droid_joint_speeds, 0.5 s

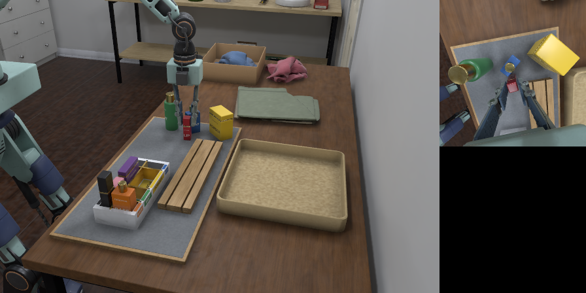R joints -22 48 -2 87 3 44 -75, 559 194 866, 1 0 -100, 100 5 1, 28. Torso joints 384. Camera 866 -873 1420, -16 85 -51, 98 20 2

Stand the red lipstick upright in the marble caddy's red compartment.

[0.02, -0.05, 0.00, 0.03, 0.00, 0.01, -0.02, 0.87, 0.000]
